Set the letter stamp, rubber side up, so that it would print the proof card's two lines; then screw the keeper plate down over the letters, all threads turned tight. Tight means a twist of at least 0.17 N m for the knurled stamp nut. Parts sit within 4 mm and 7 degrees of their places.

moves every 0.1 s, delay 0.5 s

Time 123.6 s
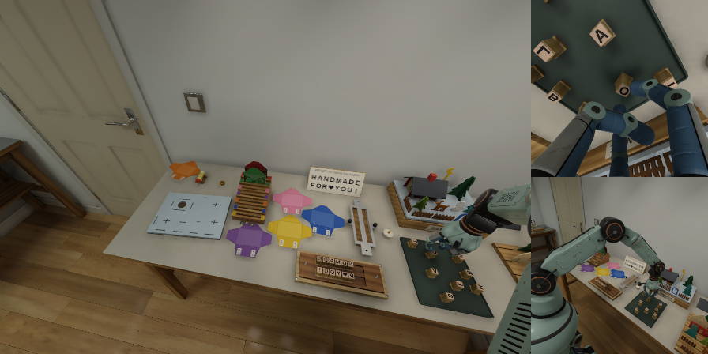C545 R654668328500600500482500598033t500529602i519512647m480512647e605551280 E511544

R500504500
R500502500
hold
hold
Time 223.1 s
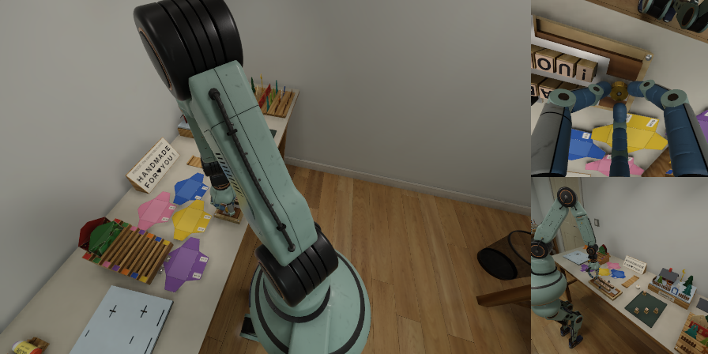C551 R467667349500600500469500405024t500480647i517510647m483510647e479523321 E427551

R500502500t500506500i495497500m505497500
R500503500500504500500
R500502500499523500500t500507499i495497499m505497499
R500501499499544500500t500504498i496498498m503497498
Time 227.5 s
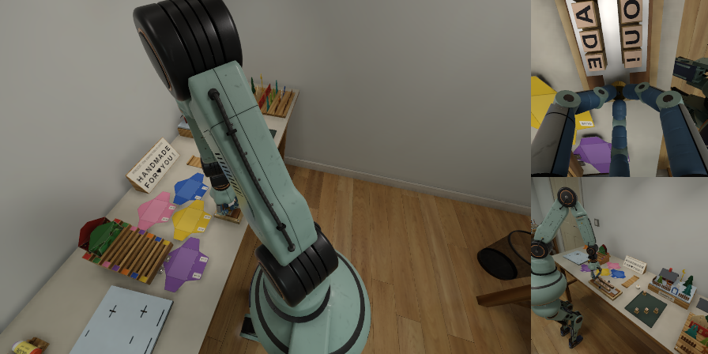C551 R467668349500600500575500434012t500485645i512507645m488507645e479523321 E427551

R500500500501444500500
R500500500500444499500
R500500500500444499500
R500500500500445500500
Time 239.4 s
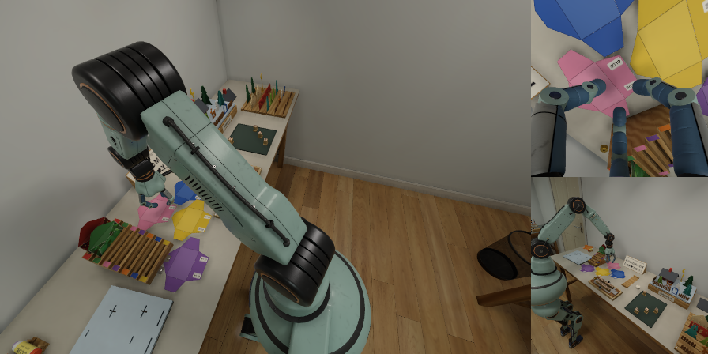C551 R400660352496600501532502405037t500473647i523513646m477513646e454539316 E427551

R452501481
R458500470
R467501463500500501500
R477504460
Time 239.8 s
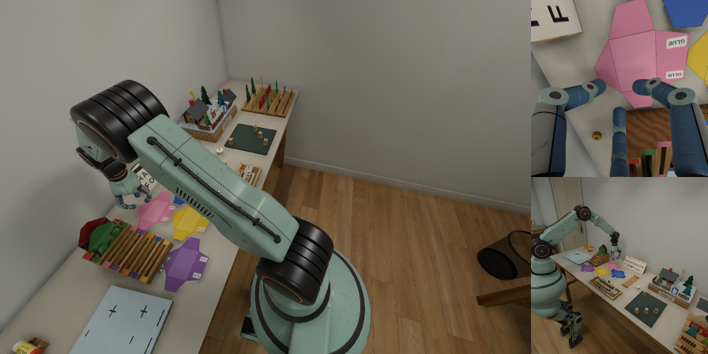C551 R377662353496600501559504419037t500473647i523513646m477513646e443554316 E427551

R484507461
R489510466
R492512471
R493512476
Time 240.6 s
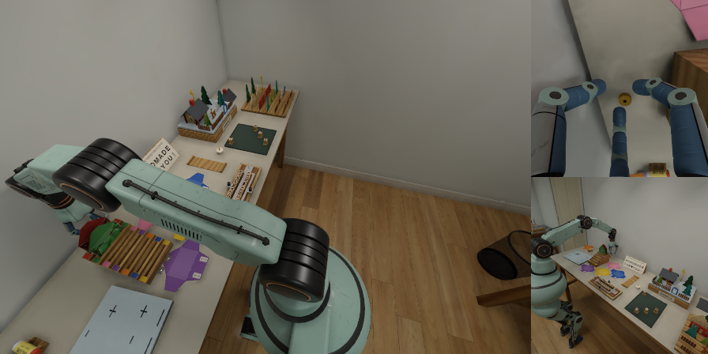C551 R351665327495600502558504419037t500473647i523513646m477513646e431568303 E427551

hold
R500500500
hold
R500502500t500501500
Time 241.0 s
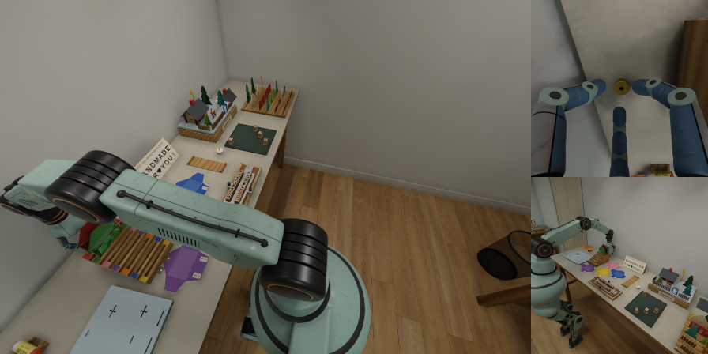C551 R349670320495600502558504419037t500473647i523513646m477513646e429571300 E427551

R500509500499500499500t500506498i493496498m507496498
R501517500499500497500t500503500i498499500m502499500
R501518500499500497500t500508497i491495496m509495496
R500513499499500497500t500499501i501501501m499501501
R499508500
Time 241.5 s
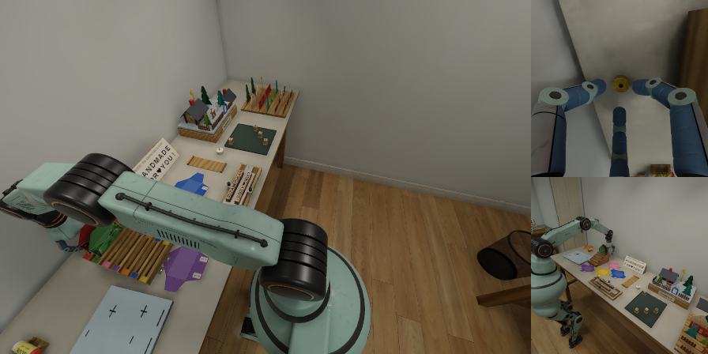C551 R349671319495600502558504419037t500473647i523513646m477513646e429571300 E427551

R500506500i504502502
Rm498501501
R500502500
Ri502501501
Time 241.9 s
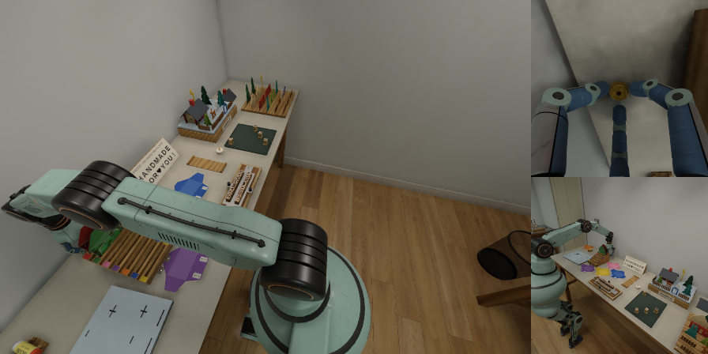C551 R349677319499600500558501419024t500479645i517510644m483510644e427579300 E427551

Ri503501501
Rt500504501i498498501m503498501
hold
Rt500505500i497498500m503498500
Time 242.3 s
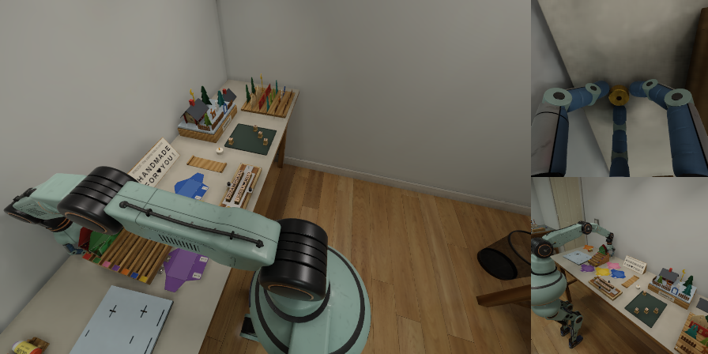C551 R349678319500600500558500419029t500477646i519512646m480512646e427580300 E427551

Rt500506500i496497500m505497500
Ri496497500m505497500
Rt500502499i499499499m501499499
Rt500509495i490494494m511493494
Rt500516491i481489488m519489488
Rt500521488i476486484m525486483
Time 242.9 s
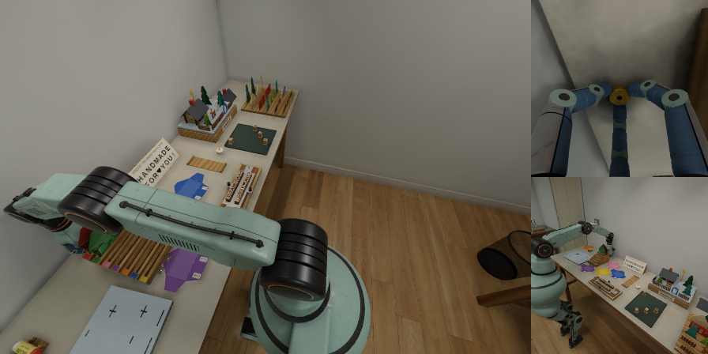C551 R349678319500600500558500419023t500481647i517510647m483510647e427580300 E427551

Ri476486484m525485483
Ri476486484
hold
hold
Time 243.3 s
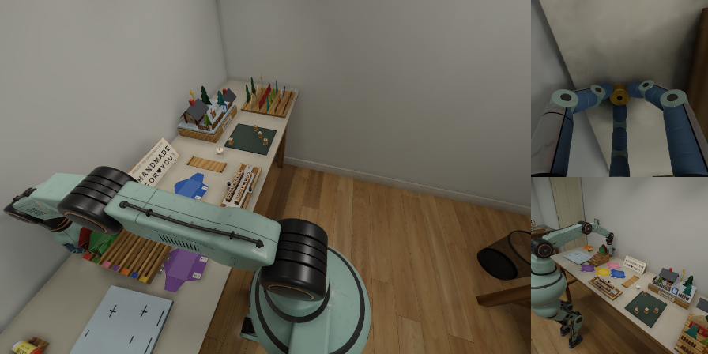C551 R349678319500600500558500419019t500483646i515509646m484509646e427580300 E427551

R501498500501500501500
R501493500501500502500
R501488501501500503500
R502486504501500503500
R504484511
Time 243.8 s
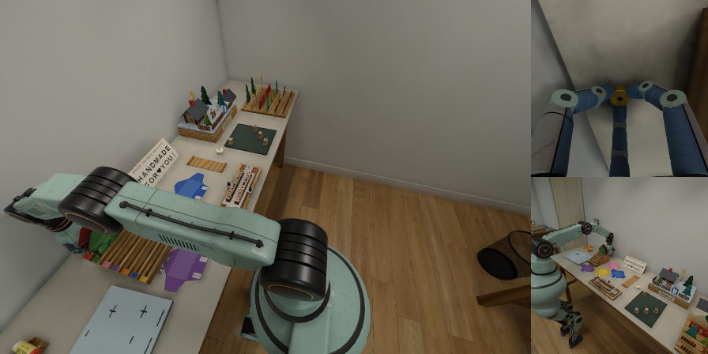C551 R349678319500600500558500419018t500484646i515509645m485509646e427580300 E427551

R506483518
R507482527
R510481534
R514483541
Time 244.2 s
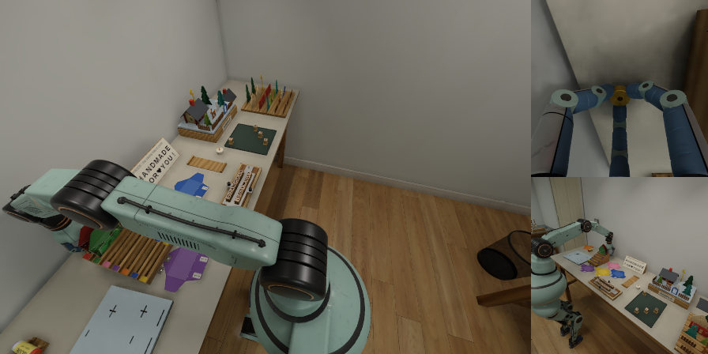C551 R349674319496600502558504419018t500484646i515509645m485509646e428573300 E427551

R519487546
R527493544
R535498539
R543497531
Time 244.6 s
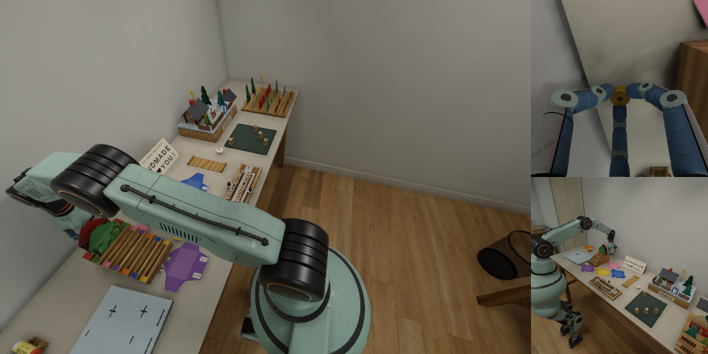C551 R352666330495600502558504419018t500484646i515509645m485509646e431568305 E427551

R548495525500501500500
R550493521500505500500i476485484m525486483
R549493520500510500500
R549492521499520499500
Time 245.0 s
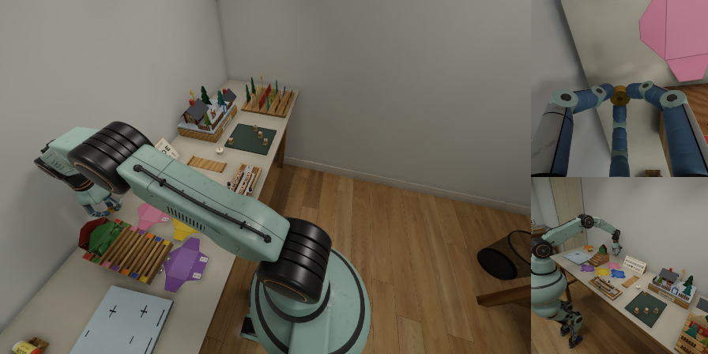C551 R364663349495600501558504419018t500484646i515509645m485509646e438561314 E427551

R550491521498530499500
R550491521498537499500
R549492521498541499500
R547495521498544499500
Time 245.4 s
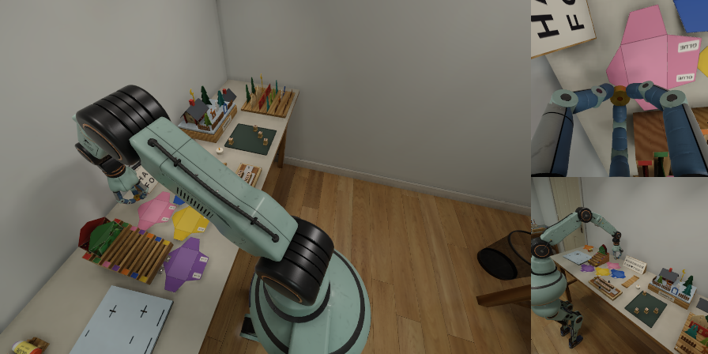C551 R385660359494600502552504415018t500484646i515509645m485509646e448547319 E427551

R546498521498545499500
R545499521498546499500
R544500521498546499500
R543500520498546499500
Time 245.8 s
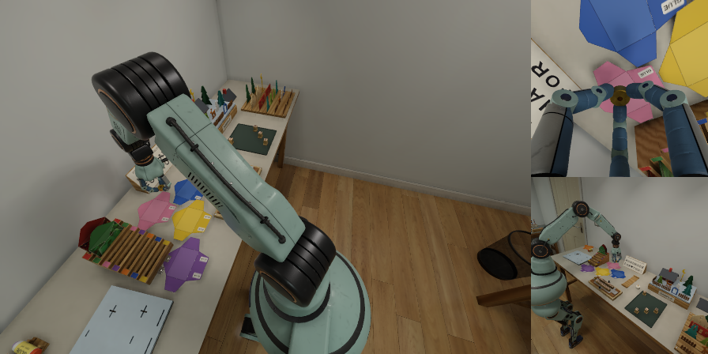C551 R406656368496600501502501400018t500484646i515509645m485509646e459538322 E427551

R543500520499546499500
R544500521499546499500
R545500522499546499500
R546500522499546499500
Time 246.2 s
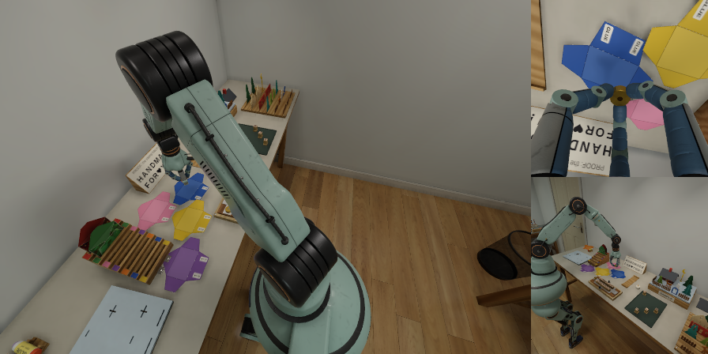C551 R426656377497600501438499422018t500484646i515509645m485509646e468533327 E427551

R548500522500545499500
R549500523500541499500
R548500523500537499500
R545502522500530499500
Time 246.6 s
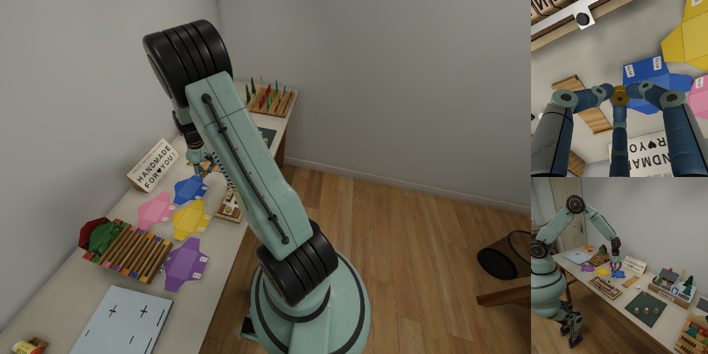C551 R445656386498600500402498480018t500484646i515509645m485509646e476531331 E427551

R542503520500523499500
R534506516500513500500
R526509512
R515512508
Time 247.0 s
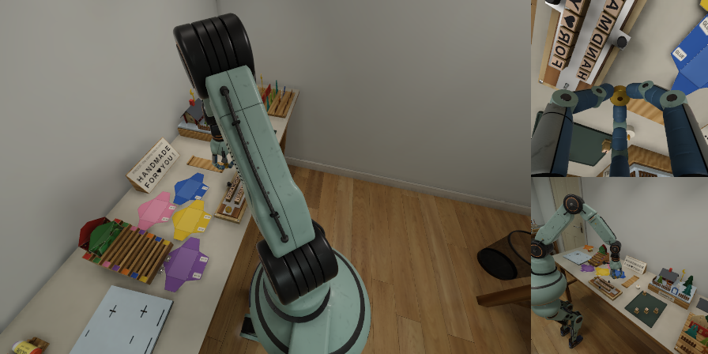C551 R466656396499600500409499541018t500484646i515509645m485509646e485531337 E427551

R506512504
R501508500
R500503499
hold
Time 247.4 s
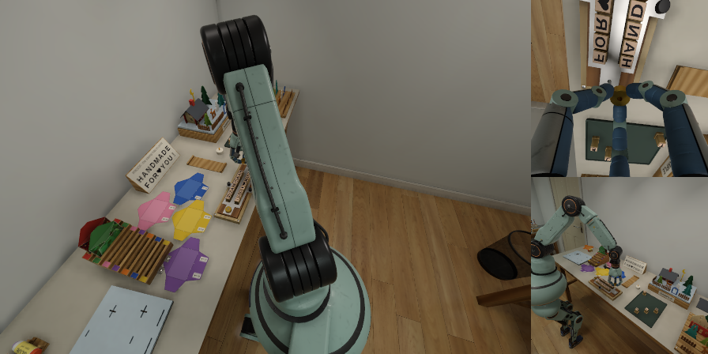C551 R482659403499600500420500560018t500484646i515509645m485509646e491533343 E427551

hold
R501507500
R501514500500499500500
R501513500
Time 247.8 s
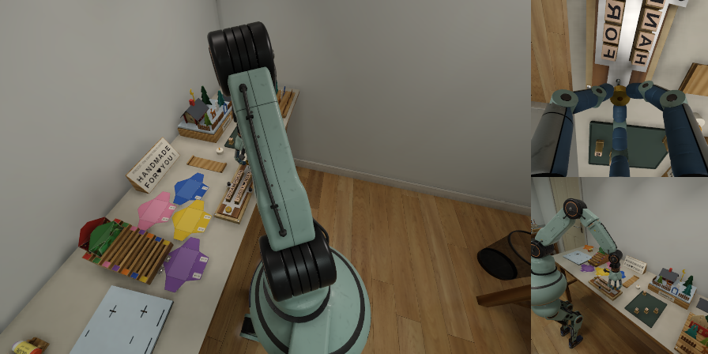C551 R483662404500600500420500560018t500484646i515509645m485509646e492535345 E427551

R500507500
R500504500
R500504500t500519490m526487483
R500505500
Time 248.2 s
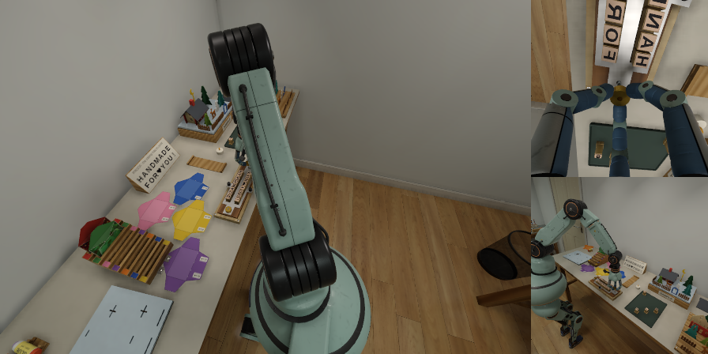C551 R484665404500600500420500559018t500484646i515509645m485509646e491537346 E427551

R500505500
R500503500
R500502500
hold
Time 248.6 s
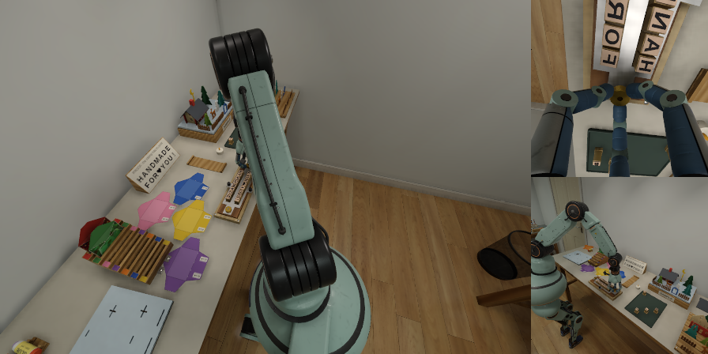C551 R484668404500600500419500559018t500484646i515509645m485509646e491539347 E427551

hold
hold
R500499500500523500500
R499499500500545500500
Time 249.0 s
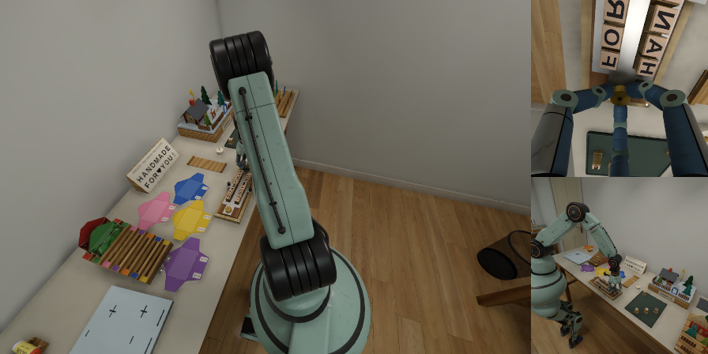C551 R484669404500600500419500559018t500484646i515509646m485510646e491540348 E427551

R499500500500554500500i474487483m524485483
R500500500500554500500
R500499500500555501500
R500499500500555501500
R500500500500554500500
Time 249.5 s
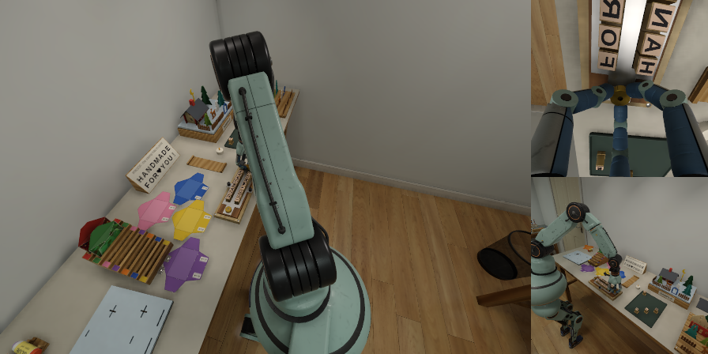C551 R484669404500600500435500576018t500484646i516508646m486510646e491540348 E427551

R500500500500554500500
R500499500500555501500
R500499500500555501500
R500499500500554500500
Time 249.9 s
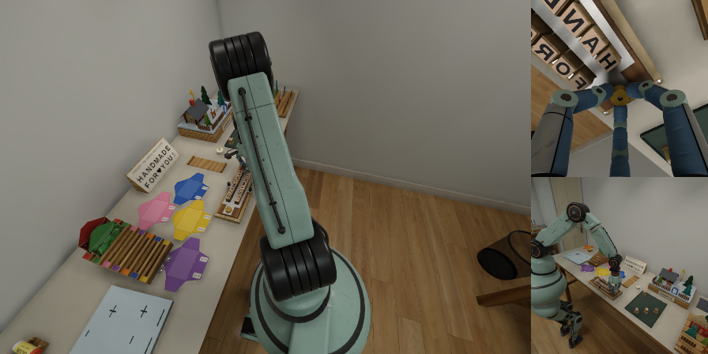C551 R483669404500600500511500599018t500484646i515509646m486510646e491540348 E427551

R500499500500550500500
R500499500500532500500
hold
hold
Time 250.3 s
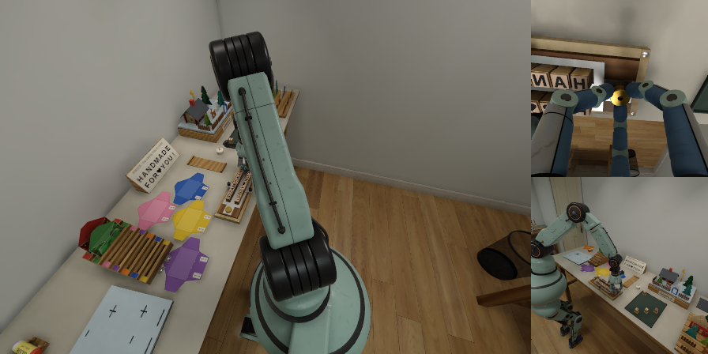C551 R483669404500600500579500561018t500484646i515509646m486510646e491540348 E427551

hold
R500499500500500500500t500510496i486493493m513492493
Rt500499500i499500500m501500500
Rt500498500i502501500m498501500
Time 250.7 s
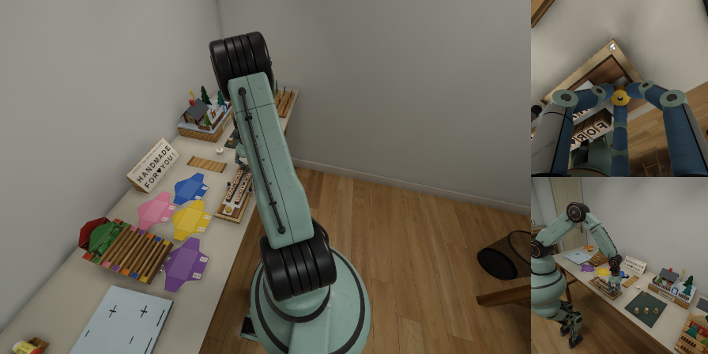C551 R483669404500600500600500507018t500484646i515509646m486510646e491540348 E427551

Rt500498500i502501500m498501500
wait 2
R500499500
R500498500
R500496500
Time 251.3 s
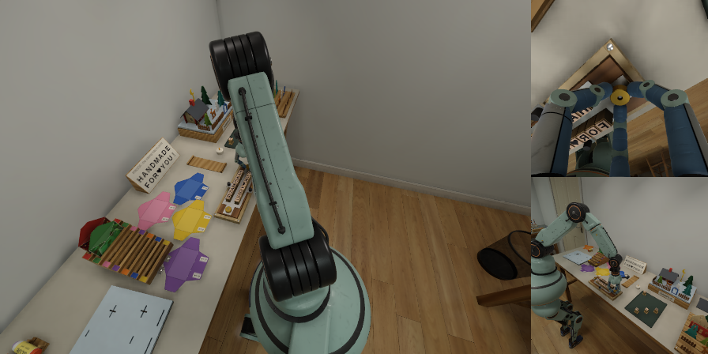C551 R483669404500600500600500507024t500481646i518510646m483511646e491540348 E427551

R500496500
R500497500500488500500t500499500
R500499500500466500500t500498500i501501500m499500500
R500499500500450500500t500498500
R500500500500446499500t500498500m498500500
R500500500500446499500
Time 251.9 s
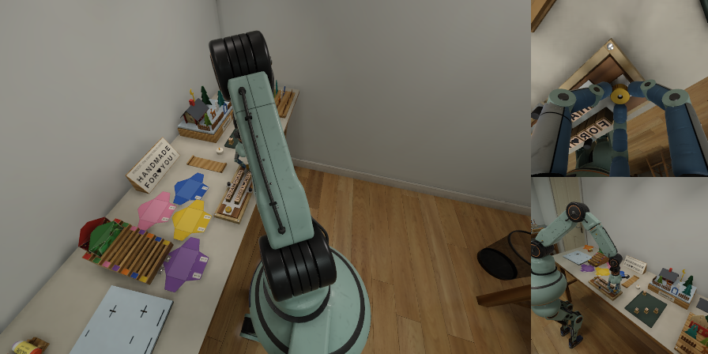C551 R483668404500600500600500507024t500481646i518510646m483511646e491539348 E427551

R500500500500445500500
R500500500500445500500
R500500500500445500500
R500500500500445500500
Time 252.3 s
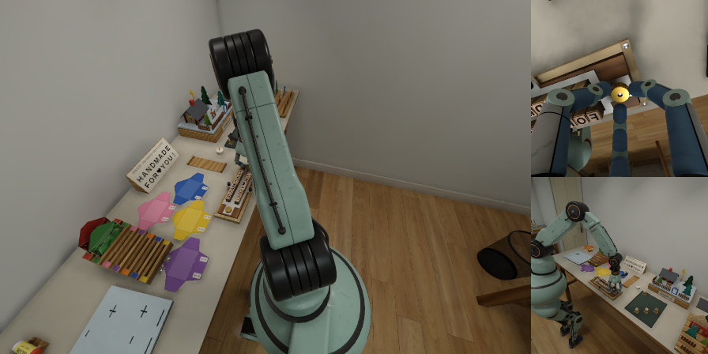C551 R483667404500600500582500557026t500479646i518511646m482511646e491539347 E427551

R500500500500446500500
R500500500500445499500
R500500500500445499500
R500500500500445500500
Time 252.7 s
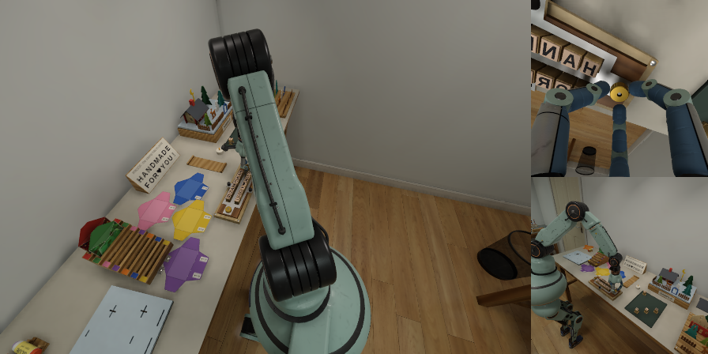C551 R483667404500600500514500599028t500478646i519511646m481511646e491539347 E427551

R500500500500445500500
R500500500500445499500
R500500500500445499500
R500500500500445500500
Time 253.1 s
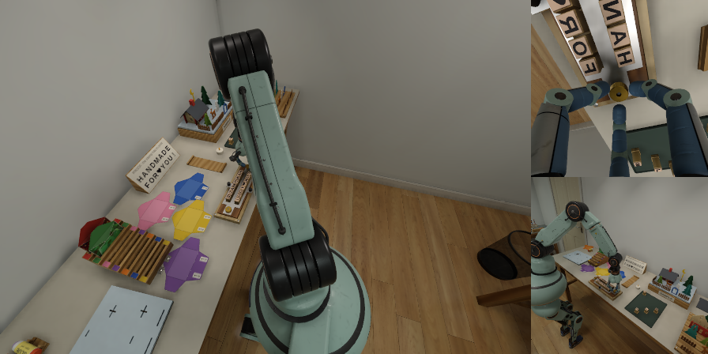C551 R483667404500600500437500578028t500478646i519511646m481511646e491538347 E427551

R500500500500446500500
R500500500500445500500
R500500500500445499500
R500500500500445499500
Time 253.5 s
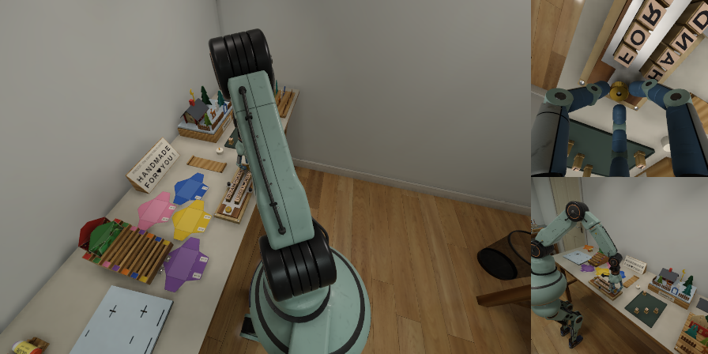C551 R483667404500600500400500506028t500478646i519511646m481511646e491539347 E427551

R500500500500445500500
R500500500500457500500
R500500500500479500500
hold
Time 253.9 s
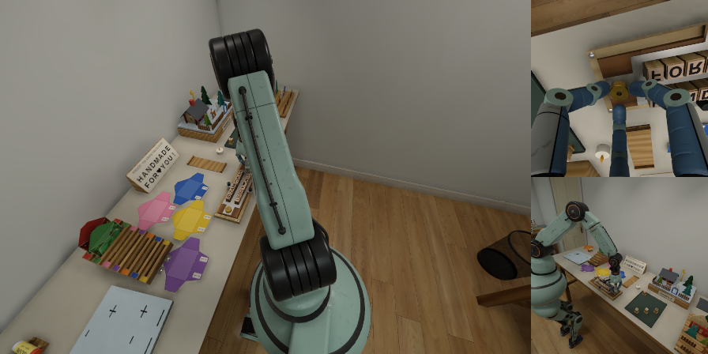C551 R483667404500600500427500432028t500478646i519511646m481511646e491539347 E427551

hold
R501502500t500506500i496497500m504498500
R501503500500504500500t500503500i499499500m501499500
R501503500500523500500t500504498i494497498m506497498
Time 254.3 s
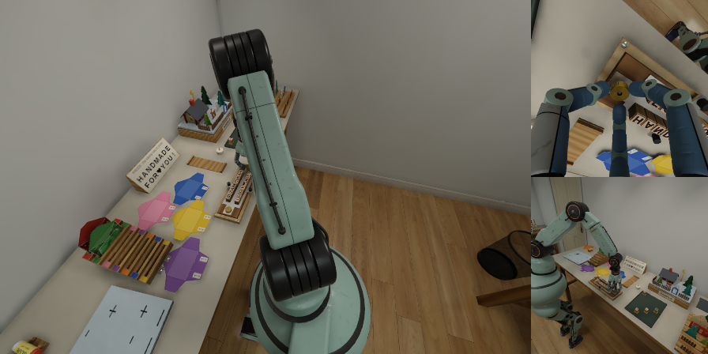C551 R483667404500600500487500401028t500478646i519511646m481511646e491539347 E427551

R500501500500544500500t500499500i496498500m504498500
R500500499500553500500i501501501m501500501
R500500500500555500500t500503500i497499499m502497499
R500501500500556501500t500508496i491496495m507493495
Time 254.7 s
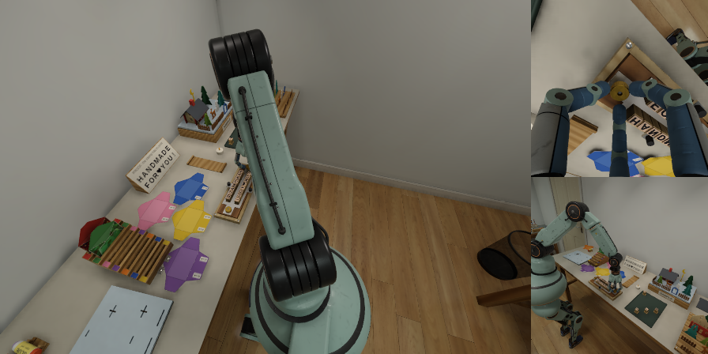C551 R484668404500600500488500401024t500481647i517510646m482510646e491539348 E427551

R500501500500555501500t500511495i487493492m512492492
R500500500500556500500i488494494m511493494
R500500500500555500500t500504499i495497498m504498498
R500502500500555500500t500499501i498499500m502498500
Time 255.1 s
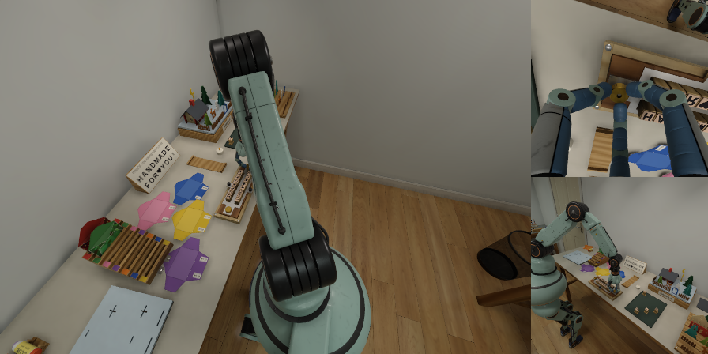C551 R484668404500600500431500428022t500480646i516509647m484511647e491539348 E427551

R501502500499556500500t500499501i497499499m503498499
R500502500499556501500
R500502500500556501500
R501502500500556500500i496498498m503497498
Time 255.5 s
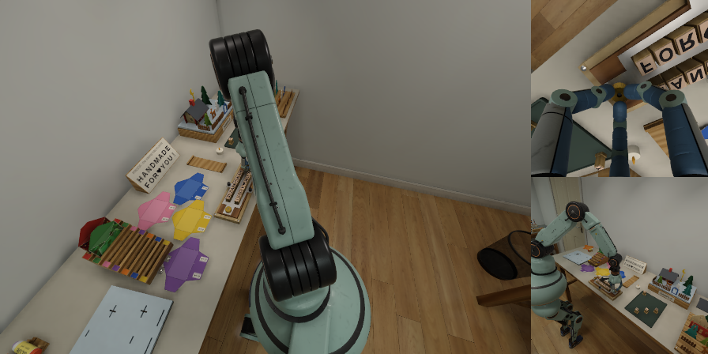C551 R484668404500600500400500503011t500488643i513507644m487508644e491539348 E427551

R500502499500556500500t500501499i495498497m504497497
R500502499500556500500t500502499i493497497m505496497
R500502499500555501500t500503499i492497496m506496496
R500502499500555501500i491496496m507495496
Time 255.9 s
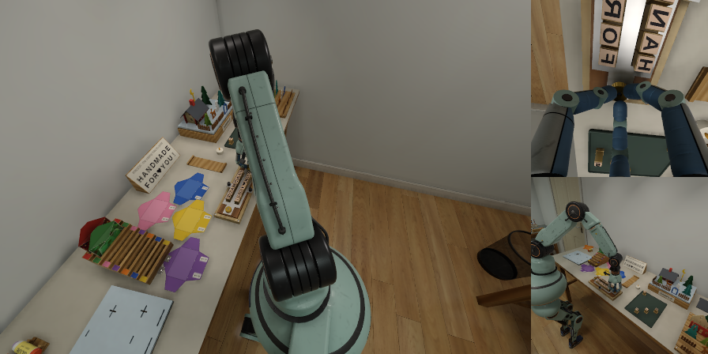C551 R484668404500600500435500576011t500487644i513506645m488508644e491539348 E427551

R500502500500556500500t500504498i491495495m508495495
R500502500499556500500
R500502499500556501500
R500502499500556500500
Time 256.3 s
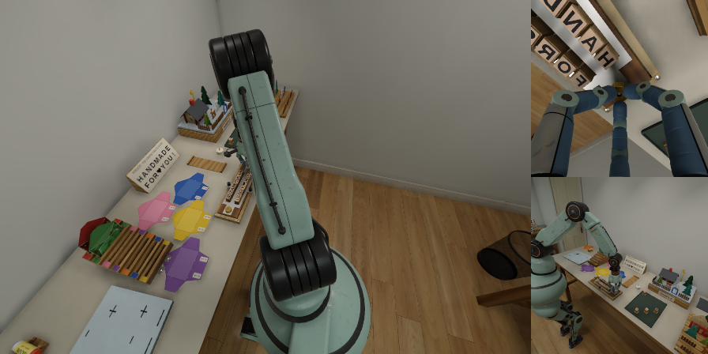C551 R484668404500600500513500599011t500488643i513507644m488508644e491539347 E427551

R500502499500556500500
R500502499500556500500
R500502500500555501500
R500502500499556501500
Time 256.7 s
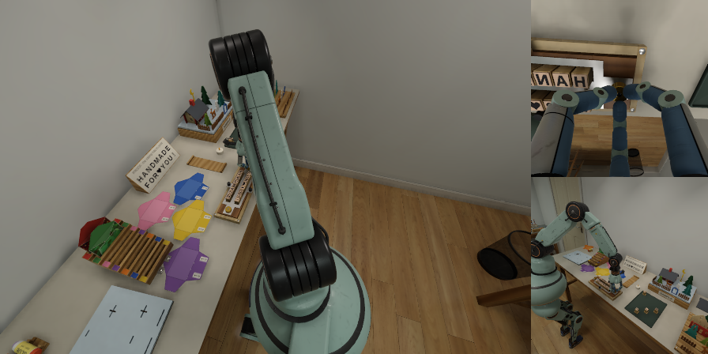C551 R484668405500600500582500557011t500488643i512507644m487508644e491539348 E427551

R500502500499556500500
R499502500500556500500
R499502500500552500500
R500502500500533500500
